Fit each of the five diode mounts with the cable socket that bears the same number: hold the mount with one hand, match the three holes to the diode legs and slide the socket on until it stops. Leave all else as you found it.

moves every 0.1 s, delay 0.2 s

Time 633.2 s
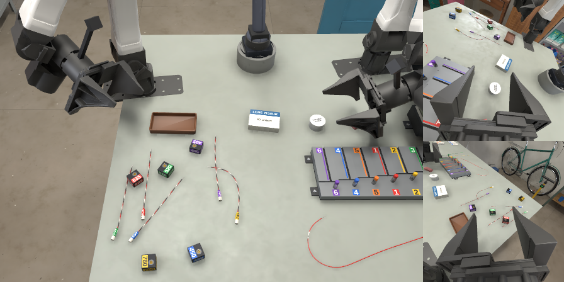C552 R461637384570537439446471421075 L562647391408535485480490597075

hold
R500500498499497501500 L498499497498501498500
R500500495496493503500 L495497492494504494500
R500500492494488505500 L492493484488507489500
R500499490493483505500 L490489477483510484500
R501499489492479507500 L489489474480511481500
R501500488491478508500 L489492473480513481500
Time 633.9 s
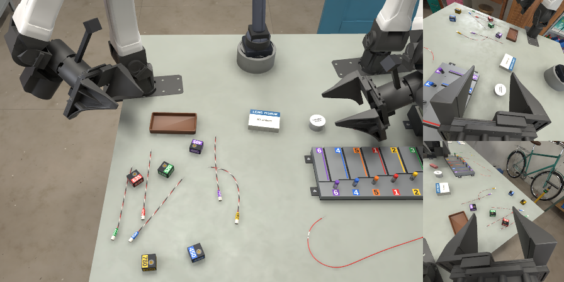C552 R461637383575537446456467417075 L560645387411543486485502599075

R502501488490479510500 L488498472479514480500
R501501488489480510500 L488504470478516479500
R501501488487481510500 L488507470478517479500
R502501486485481510500 L489510469479518479500
R502501485484482510500 L489511471480518479500
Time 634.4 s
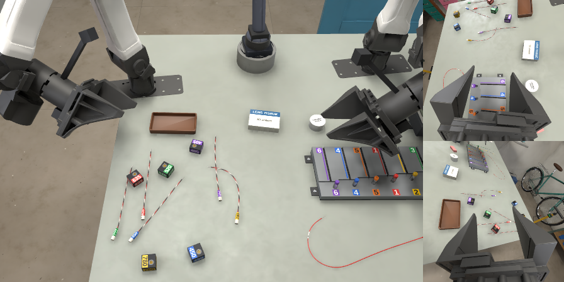C552 R462637377585541466492447415075 L555643372426566484515539591075

R501501484484482511500 L489511473480518479500
R501503484483481511500 L488511474481518479500
R501505484482481510500 L488511474482518479500
R501507482481480510500 L488511473483519479500
R501509479478478510500 L489511473484519479500
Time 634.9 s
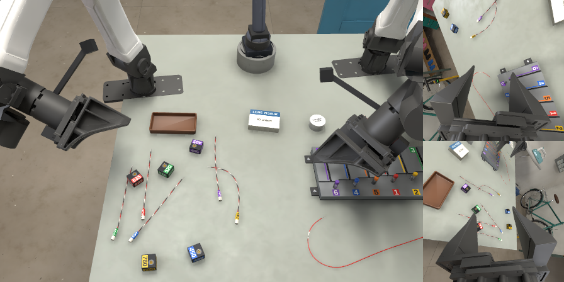C552 R463638369586547479525427436075 L550647358447582477555554564075

R501510476476477510500 L490511474486519479500
R501511475475476510500 L489511475487518479482
R500511474474476510500 L488514473487519479500
R501512474474476509500 L489520472486520477469
R501513473473475509500 L489527470486520476500
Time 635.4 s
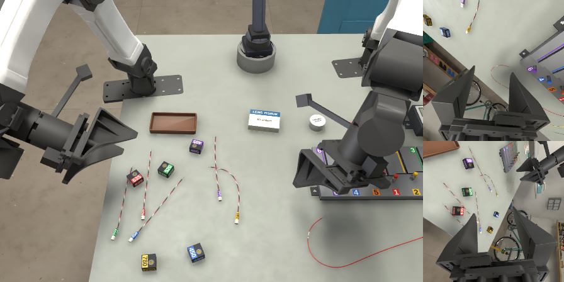C552 R464641359584554491552417482075 L545651344468589467587541528061

R501514470471473509500 L487532468486521475500
R500515466469472508500 L487531471487518477500
R500516465469471508500 L491526478491514482500
R501517465470471507500 L494517486494509489500
R503518465471471507475
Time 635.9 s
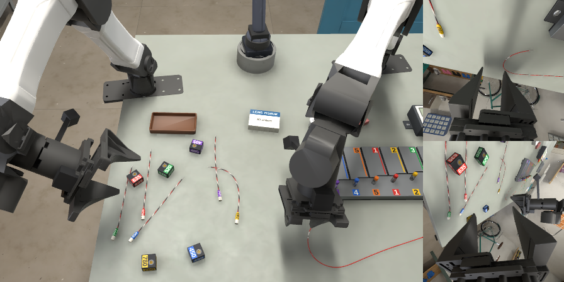C552 R465647345579561498555430546075 L540663330490588453599507492042

R503521464472471506500
R503525463471469505469
R502528463472469505500
R502529464473469505500 L498505497
R502525469477473504500
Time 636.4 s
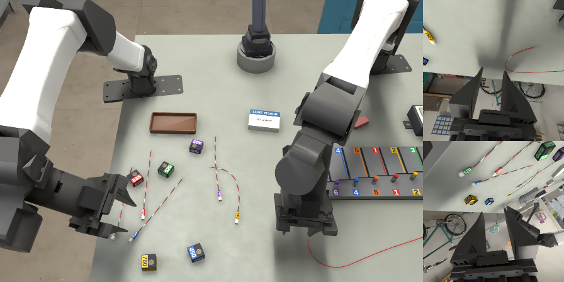C552 R467655328573568503524470592042 L539665327493586450599501487042

R502520476482479503500
R501514484488486503500
R501509491
hold
R500505496
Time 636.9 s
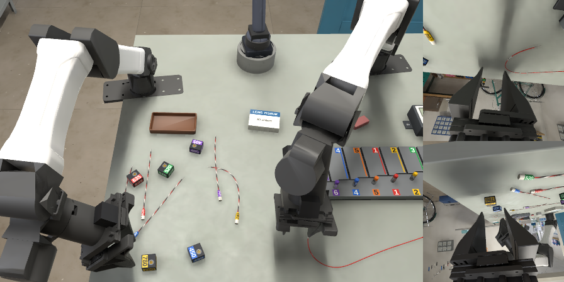C552 R468664318569572507491500600042 L539665327493587450599500487042

R500505496
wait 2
R497506493500502502500 L491497503
R494507490502505503500 L482491510498500500487
R496506492502505503500 L468495519
R498505495 L458500526498500499487
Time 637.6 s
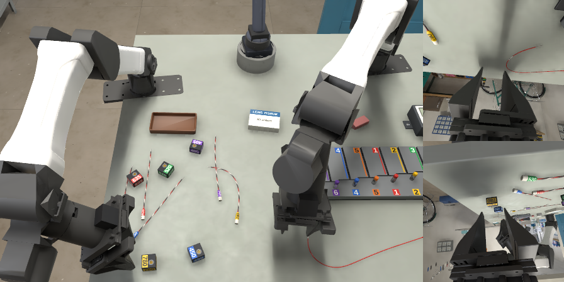C552 R467664317568573505493500600042 L537664328493586450599500486041

L452504528497500500500
L453509526496500501500
L465513520
L477514513498499500500
L488512507
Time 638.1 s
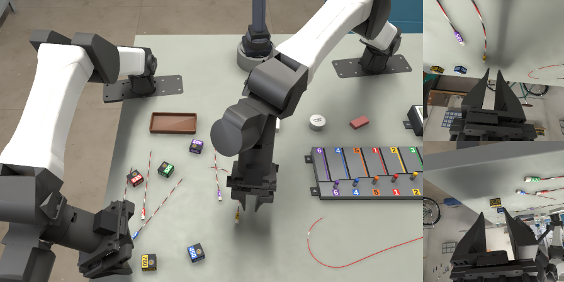C552 R466664315567574504496499600042 L517664340491584446599501485018

L494508502
hold
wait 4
R503508500502499500500 L502513496501500499500
R507513502503498500500 L505518493
R511519504504498499500 L503521491
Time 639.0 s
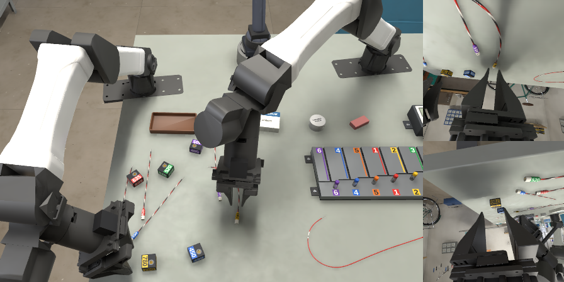C552 R467665315568574504495499600042 L513665343491583445599501485018

R513521505504498499500 L503521490501500500500
R511517504503499499500 L503520492
R508510502501500499500 L502517494
L502515497
R504504501 L502516497
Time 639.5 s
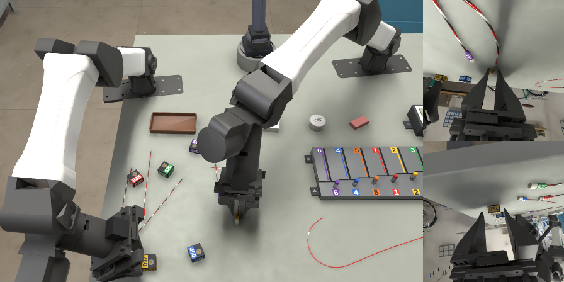C552 R470670316568573508493496600042 L514671340491584446599501485018

L503517498501500499500
R504500499500500499460 L503518498502500499482
R504500499500500499460 L503518498
R503500499500500499469
hold
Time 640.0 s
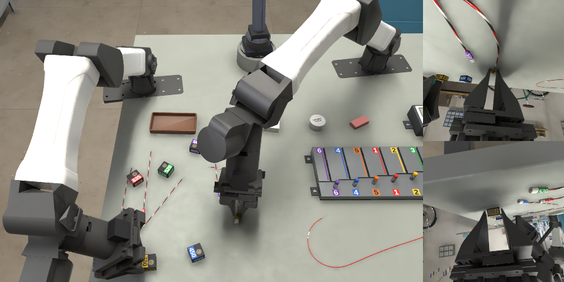C552 R471671317568573508493495600024 L513671340490584446599502485006

R504498498 L505515498501500498500
R504489497498500499500 L504501497500500499500
R506479495496499499500 L504485495499500501500
R517471495493497498500 L505471495499498502500
R531463495489494496500 L506459495499495505500
R546457494484492493500 L512452496501489509500
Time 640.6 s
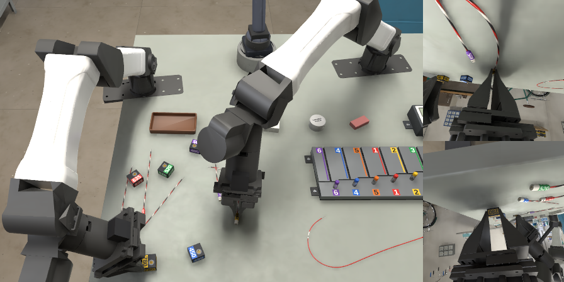C552 R471669316568573508493496600024 L514670339490583446599502485006

R557457496482490491500 L523449498503482513500
R562464499482488490500 L533446496505474518500
R564472502482488490500 L540447495506469522500
R564477503482488489500 L542457496507469522500
R565478502482487488500 L540467498508469522500
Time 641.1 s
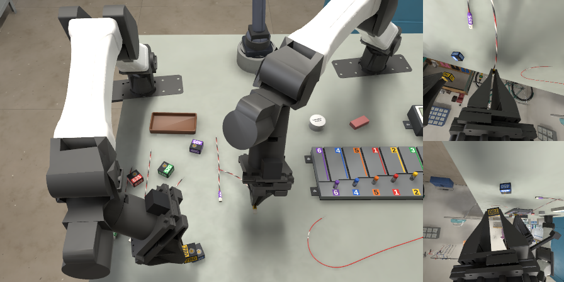C552 R493654314575567502479520596024 L523654338491585448598516509006

R565477501482486487500 L538471499508470521500
R565478501482485487500 L539471497507469522500
R566488502483485486500 L541471497506467523500
R568497502484485485500 L542474496506466525500
R566502501485485486500 L534480494504471523500
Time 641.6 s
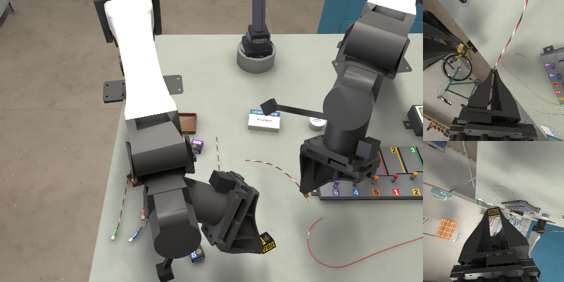C552 R523648315585552503466550580024 L542638335486586451568545558006

R560505501486486487500 L522488492503478518500
R548507501489488490500 L505500487502486512500
R533505502492491493500 L489510482500493506500
R520500501 L485513482
L488513485
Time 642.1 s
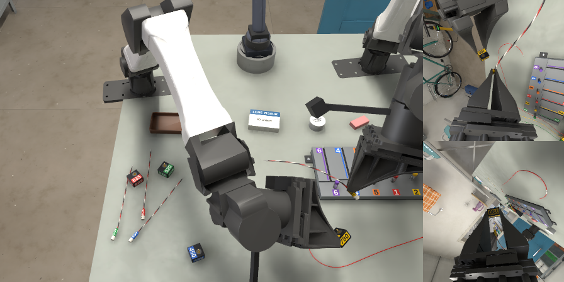C552 R552647315593535512465575555024 L555633331480585451521553582006

L492508490
R505497499 L494503494
hold
hold
R505497499498498498500
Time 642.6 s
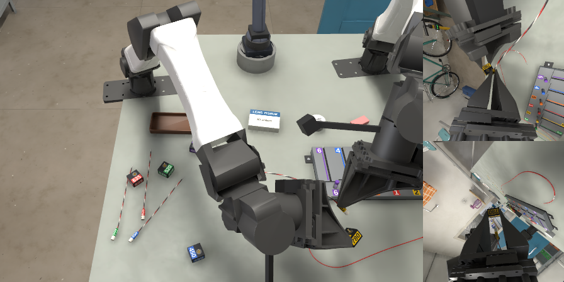C552 R556647316593533514464577552024 L552637327480585451518552583006

hold
hold
hold
R504495504499496496500 L499500495499498500500
R504492508499494494500 L501500495
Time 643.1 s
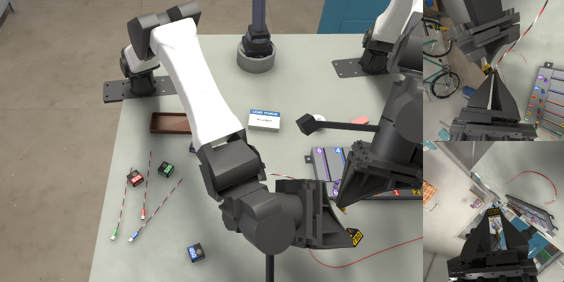C552 R556647316593533514464578552024 L552637327480585451518553583006

R505492510500493494500 L501500496499498500500
R504493510500493495500 L501500497500498500500
R503494508500495496500 L502500498
R503494505500496497500 L502499498500498500500
hold
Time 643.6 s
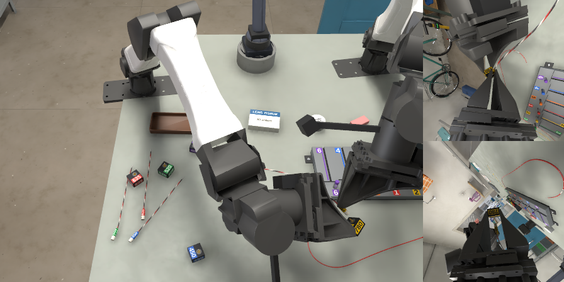C552 R556645319594527522466580550024 L553637327481585451517552584006

hold
R501498500499499498500
hold
hold
R501500501
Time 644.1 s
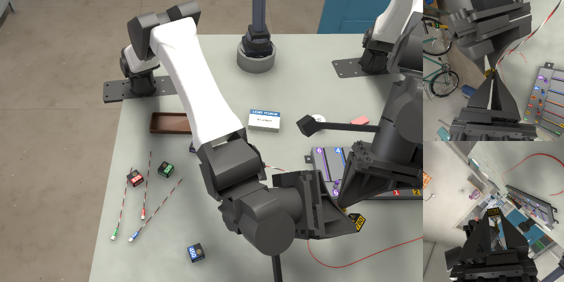C552 R557643320594526523466580549024 L553637327481585450516552584006

hold
hold
R500500500498499500500 L502499498499499499500
R500500499496499500500
hold
R499499497497500500500
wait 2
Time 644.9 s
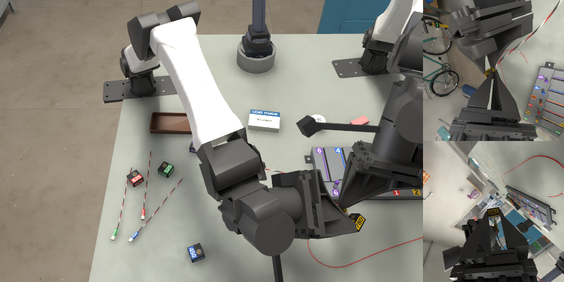C552 R557643320594526523466582547024 L553637327482585450516553584006

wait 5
R500499499498500500500 L501499499499501499500
R500498500497499500500 L501499500499502499500
L500499500499502499500
R500498499498499500500 L500499500
R500494500498499498500 L506501498500499498500
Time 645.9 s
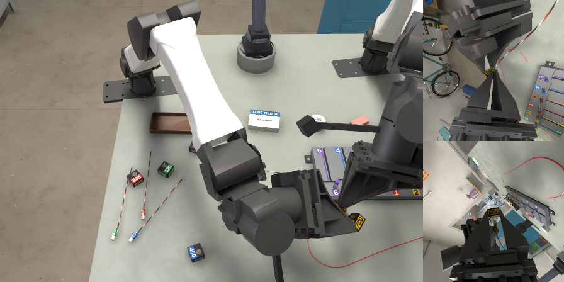C552 R557644320593527524465582545024 L553637327481585450518553583006

R499492500499499498500 L509504497500499496500
R500491502500499498500 L511505498500500495500
R500491502502499498500 L512506498500500494500
R500491503503499498500 L513507496500497496500
L514507494501492498500
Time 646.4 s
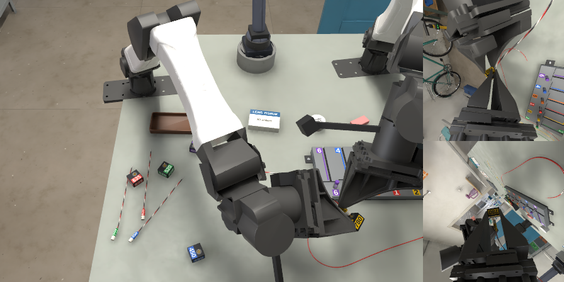C552 R556644320593527524465582545024 L553638327482585450520553583006

R500488502498498497500 L516507494502491498500
R501486501494497495500 L518508494501491497500
R501486502494496495500 L518508494501493496500
hold
R501486503
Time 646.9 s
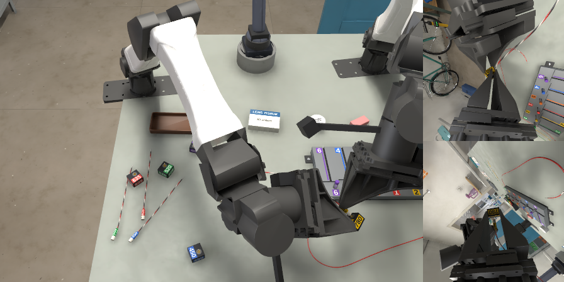C552 R556643320593527524465584543024 L554638327483585450515552584006

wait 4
R501484507500497496500 L530516494502493490500
R501481511501495495500 L543523493503491485500
R499476512501495493500 L555528491503487481500
R498470514503494492500 L564531488503484479500
R497470513503494492500 L564531488504484480500
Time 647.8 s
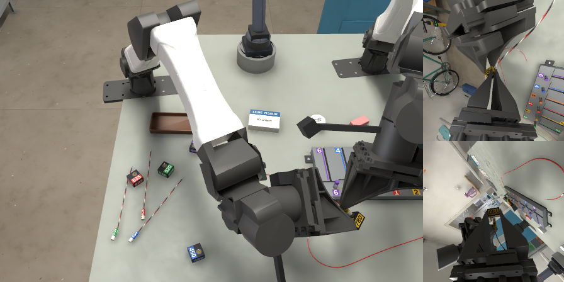C552 R557643321593527525465585540024 L555638327485586451517551584006

L563530489504484481500
hold
R498470512 L559529489503485482500
R499477509502496494500 L543522491502489487500
R499483506501497496500 L528514494502492491500
R500484505500498496500 L525513495502493492500
R500484505
L525513495501493492500
hold
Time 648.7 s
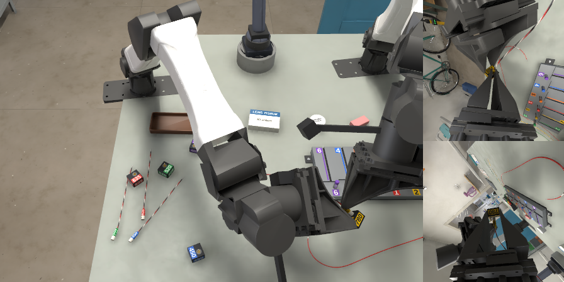C552 R557643321593527525465585540024 L555638327486586451517551584006

L525513495
hold
R499486505500498497500 L522511496501494493500
R499493501499499499500 L506503500500498498500
R499499496498501500500 L491495505500502502500
R499500496 L490494505499503503500
R499499496 L495496502499502502500
R499497498 L499498501500500500500
R498495498499500499500 L502499501500499499500
R498495498 L503499501
R499495499
hold
hold
L500500500500500500500
hold
hold
hold
L500500500
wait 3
L500500500500500500510
L500500500500500500505
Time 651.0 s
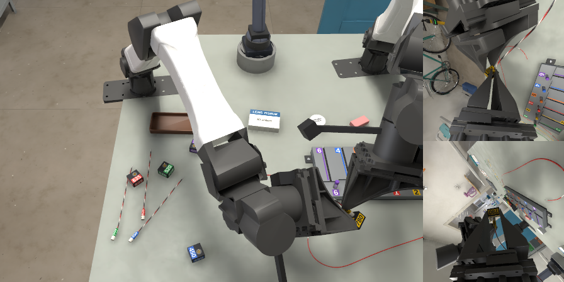C552 R557644321593527524465585539024 L554638327485586451517552584006

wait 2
L500498501
L501488503499500500500
L504479507498500500500
R499494499 L509474517498504498500
R500493500499501500500 L512473527498511496500
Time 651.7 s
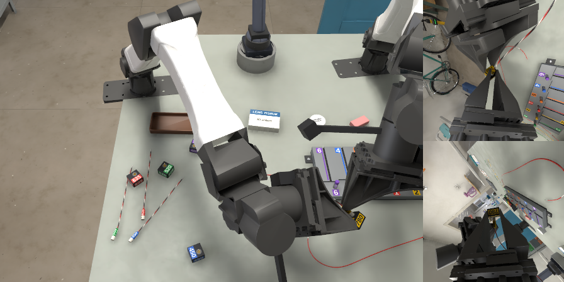C552 R557644321593527524465585539024 L554638327485586451518552584011

R501494501502505504500 L513478532496521493500
R501496501507509508500 L513486534495529489500
R502496504512514511500 L511493534494535487500
R503497506516519513500 L507497534493538487500
R502500507519524514500 L502499533492539489500
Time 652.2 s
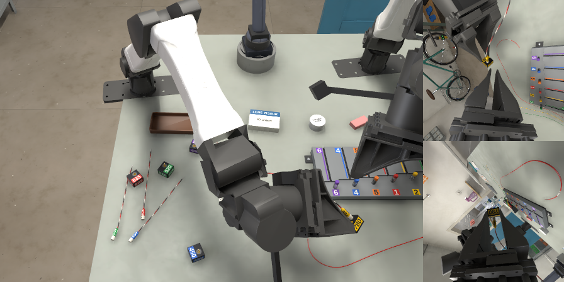C552 R557645321593532520463580547024 L558629338481585451543553573011

R502502505521528514500 L498499530490538490500
R501505505521531512500 L498499525489536490500
R500507504520533510500 L497499523488536491500
R500507504519534507500 L495500522487538491500
R501506504517533504500 L493500520487539492500
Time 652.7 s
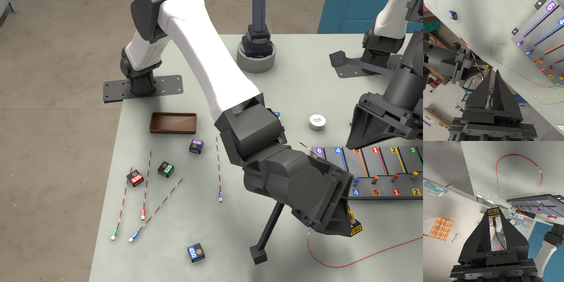C552 R557650323585552498474547584024 L559630352468584456586545524011

R501509505516535502500 L492500518486539492500
R500513505515537501500 L492501517485538493516
R500518504514538500500 L491503516485536494500
R500522503513538498500 L489504513485535495525
R501525503511536497500 L489505511485533496500
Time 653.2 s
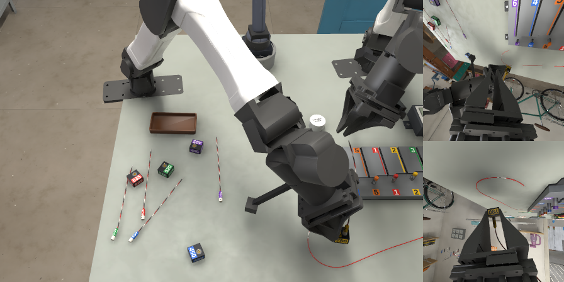C552 R556660326568567471526515595024 L557632361455582464586529458017

R501528503509531497500 L490506510486530497500
R500528504506521498500 L491506509487526497500
R499526504503511500500 L491505508488524498500
R499520503502504501500 L494502506491518499500
R500515502501502501518 L496500505493512500500
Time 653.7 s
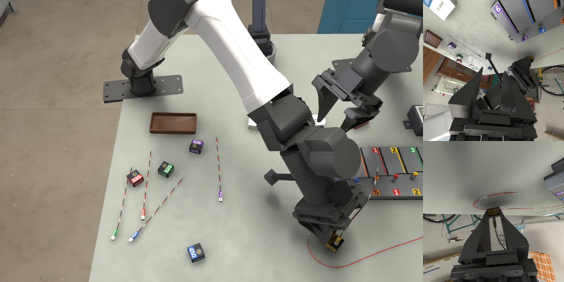C552 R556668327550571450572498569024 L553637366446580474554509416042

L497498504495507501500
hold
L498497501
hold
hold
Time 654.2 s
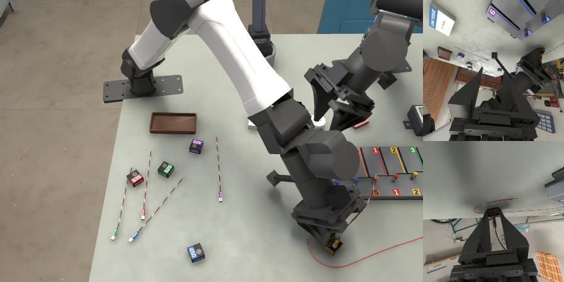C552 R556670327549570448575498567024 L552638368443579477539501408042

hold
hold
R497512504
R495500507501501501500
R491487511501502500500
R479476514502505500500
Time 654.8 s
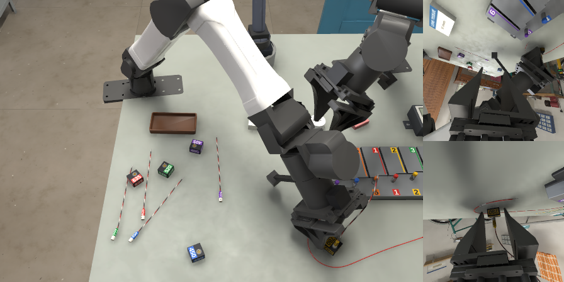C552 R556670327549570448575497567042 L552638368443579477539501408042

R468466515503508500500
R458463520506514501500
R448468523510521501500
R440480528512525502500
R435492532513526503500
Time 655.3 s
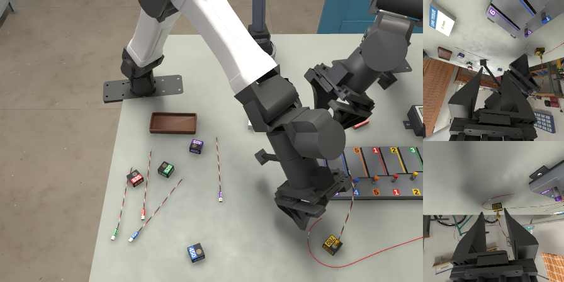C552 R545662333543575449580495559042 L552638368443579477539501408042

R434499534513527504500
R436500534512528504500
R438499534511529503500
R438498534509530503500
R438502533508530503500
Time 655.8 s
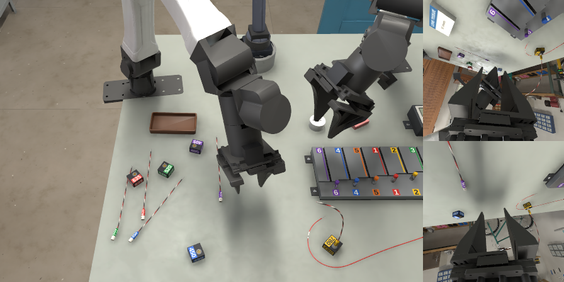C552 R516657347517586452598491519042 L552638368443579477538501408042

R441507533507530503500
R442512533506530503500
R447513530504528503500
R458511523502522503500
R472507516502515502500
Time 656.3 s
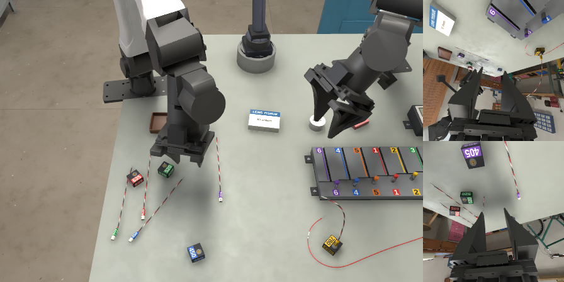C552 R487659361492592462595495468042 L552638368443579477538501408042

R485503510501508502500
hold
hold
hold
R496501504
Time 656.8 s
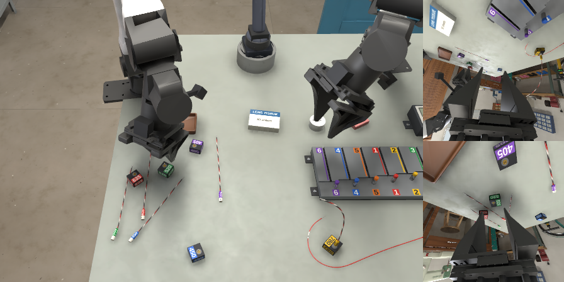C552 R476662367482592466586498449042 L552638368443579477538501408042

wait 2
R499505501501501500500
R502510499
R503516497501501499500
R503519497
R502520497
R498518497501501499500
R498514498
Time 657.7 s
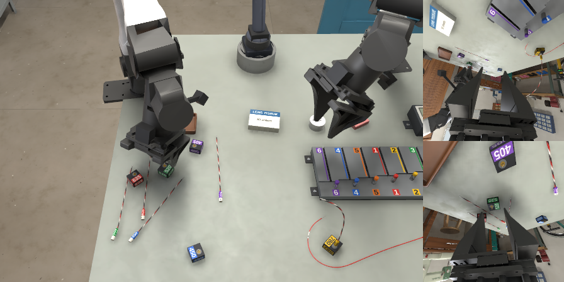C552 R477666366482592466586498449042 L552638368443579477538501408042

R499510499501500500460
R500507500501500500460
R499505501501500500463
hold
R500502502 L496497500
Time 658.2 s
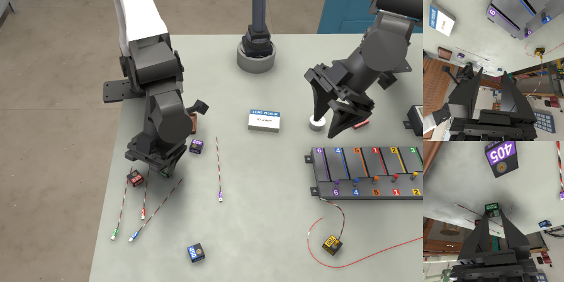C552 R476670364482593467585498448024 L552638368443579477538501408042

R502494501500499499500 L489499499499501501500
R505485499499496499500 L479503499499500500500
R511480497501487499500 L466509499
R518481493501477499500 L456515500499500500500
R525487489500468499500 L452525502500500499500
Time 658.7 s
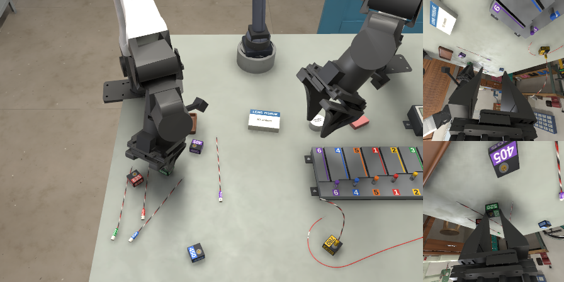C552 R477669365483593467587499450024 L547639369444579477538501408042

R530496486500461499500 L453532504501500499500
R533503484499457499500 L457534503
R532505484497457499500 L464530501499499501500
R527504486497465499500 L474525501
R521503488497475499500 L483522502500499500500
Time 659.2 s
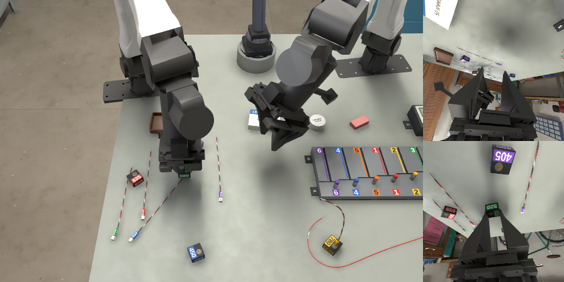C552 R489666360504593465600498508024 L526652370444580478538501407042

R513501491497486498500 L492518503
R508500494
hold
hold
hold
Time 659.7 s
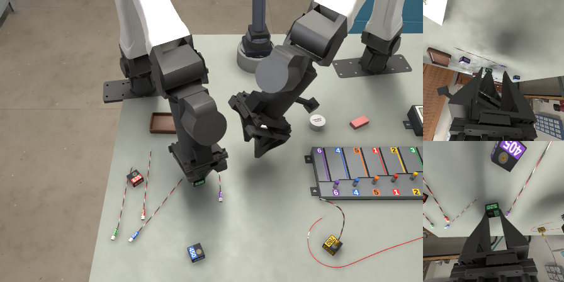C552 R495668358515592465593498536024 L520657370443579477538501407042

hold
hold
R503505500500499499500
R502510501501499499500
R502512502
R502512502501499499518
R501510502
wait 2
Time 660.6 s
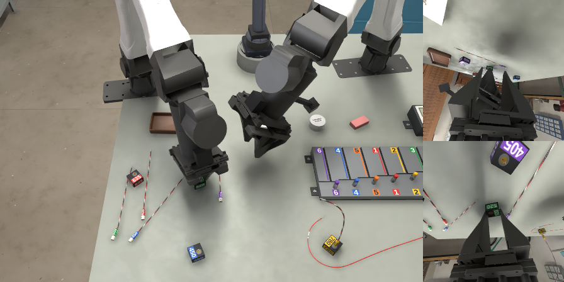C552 R495670357516592465593497535037 L520657370443579477538501407042

R501503502
R501492502500499499500
R500480501499500499500 L499508501
R494469499498503499500 L494505499
R485464492496508499500 L486502496
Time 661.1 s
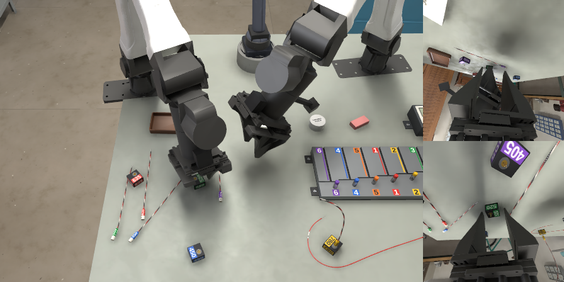C552 R495670358516592465593498536042 L520657370443579477538501407042

R471470482496516500500 L473501491
R459480472497522500500 L463503487500500501500
R453489466496525500500 L455508483500500502500
R454498465496525500480 L455513482499499502500
R456505467496523501500 L465515487500499501500
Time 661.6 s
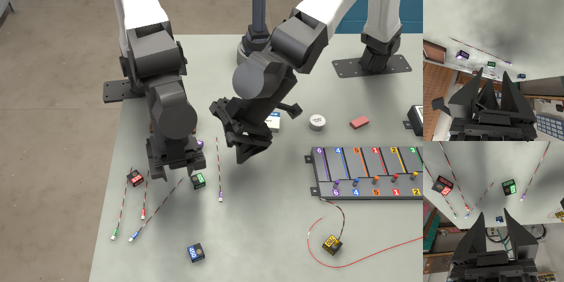C552 R482659351508591459599498514042 L509658366442578477538501407042

R456507466496522501476 L477515493500499501500
R458509466495520500500 L488511496
R461512466494517500500 L493506498
R468512472495514501500
R476510480496511501500
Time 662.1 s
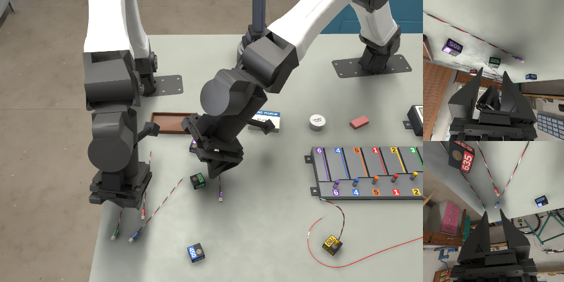C552 R462662336492588454598498479018 L497662361440577476538501408042

R486505487
hold
R496500494
hold
hold
hold
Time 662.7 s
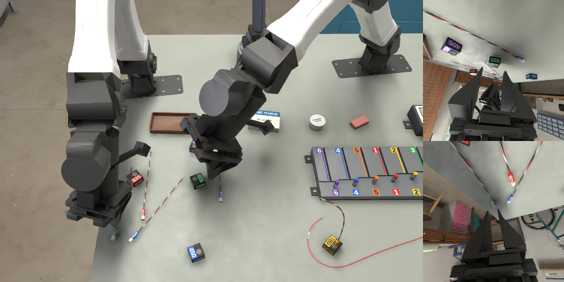C552 R455666331486587452595498469018 L497662361440576476538501407042

hold
R499506496500500500500 L495507498
R500512498501498500500 L493511496499500500500
R501517497501497500500 L491515495
R502519498501497500500 L490517495500500500500
R501519501 L490515495
R500516503 L492510496
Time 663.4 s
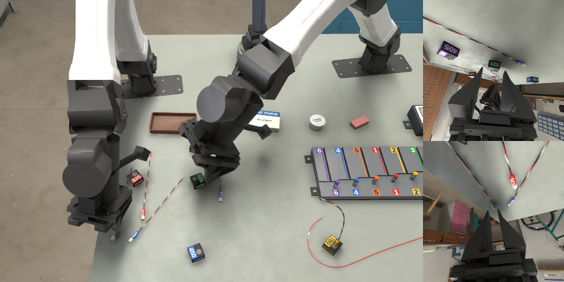C552 R455669329488587452596498472018 L495666361440577477538501407042

R501512503
R502510504502498500500
R501510505503499499500
R501511506503499499482 L494503498499499501460
L494503498499499501460
L495503498499500500462
